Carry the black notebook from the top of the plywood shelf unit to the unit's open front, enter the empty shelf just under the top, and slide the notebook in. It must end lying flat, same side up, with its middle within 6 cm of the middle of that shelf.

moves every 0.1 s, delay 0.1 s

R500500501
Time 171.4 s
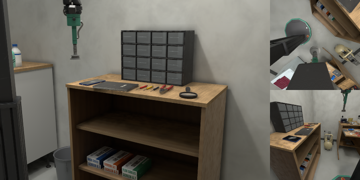C513 R441528519499600500597501525040e372421524

R500500505499504498500
R501501512498510495500
R502502520498517491500
R503503527497523487500
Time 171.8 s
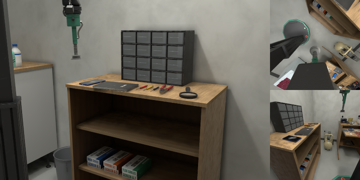C513 R441529522504600498599496515040e370421525

R503503530498526485500
R503503529500525485500
R503503526502523487500
R503504526502522488500
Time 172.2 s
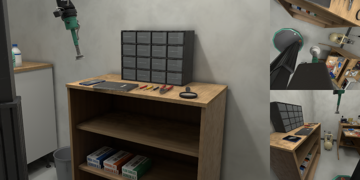C513 R443530533522597491596477483040e362419529

R504504526503522487500
R503504527505523487500
R503503527506523487500
R504503528507523487500
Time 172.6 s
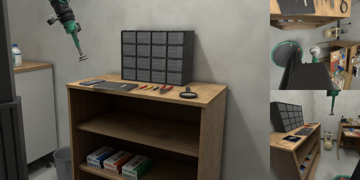C513 R444532545537591484576460448040e361420532

R504504529509524487500
R504504531511525486500
R504505534512526485500
R505505537515528484500
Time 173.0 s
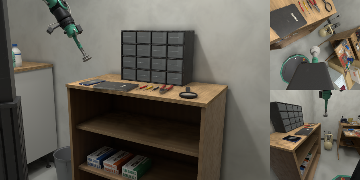C513 R446534556548585479547455424040e363423537

R505506540518530484500
R505506544520532483500
R506506546523533484500
R506506546525532485500
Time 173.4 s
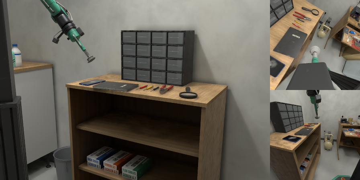C513 R448537577559577474491475404040e368430548

R506506546526532486500
R506506546527532487500
R505506544526530488500
R504505536522525491500
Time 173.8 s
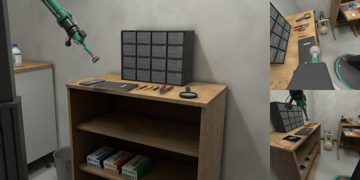C513 R451539597562574473444517419040e372439561

R504504531519521493500
R504503526517518494500
R503502521513514495500
R502501515509509496500
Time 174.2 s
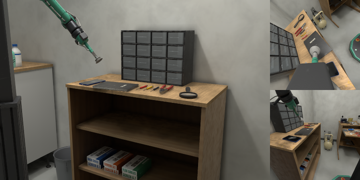C513 R453541610561574473426542448040e375447571

R500501507505504498500
Re502492506
Re503492505
R500500498
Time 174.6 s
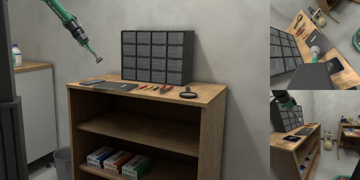C513 R453542613562574474424547456040e377446574

Re504492506
hold
R500499499
R500499498
Re503492506
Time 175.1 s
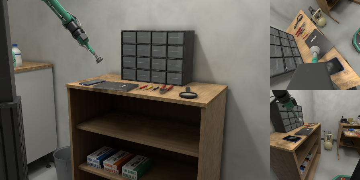C513 R453542613562574474424547455040e377446574

hold
hold
R500501500
R500507500e500507500
R500515499e500515500
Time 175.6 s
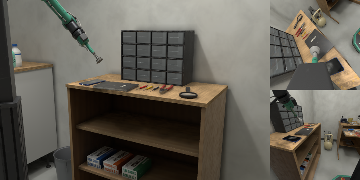C513 R453542613562574474424547455040e377446574

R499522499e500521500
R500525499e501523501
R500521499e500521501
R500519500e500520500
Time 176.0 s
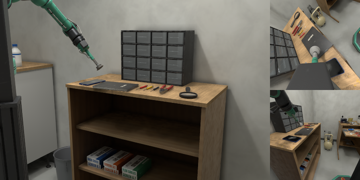C513 R453553613562574474424547455040e377455574

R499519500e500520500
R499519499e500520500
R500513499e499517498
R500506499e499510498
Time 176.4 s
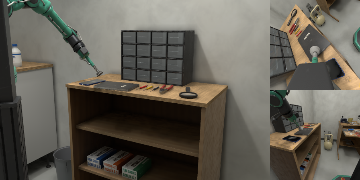C513 R453561613562574474424547455040e377464574

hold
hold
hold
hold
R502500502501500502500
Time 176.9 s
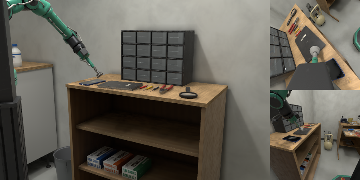C513 R453562613562574474424547455040e377466574

R504500504502501505500
R508500505504501509500
R510501507505501511500
R511500508505501512500
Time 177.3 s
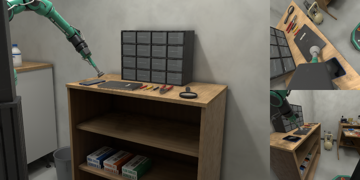C513 R455562615556580476420543458040e379467574

R510500508505501511500
R508499507504501508500
R504500504503500505500
R501501501502500503500
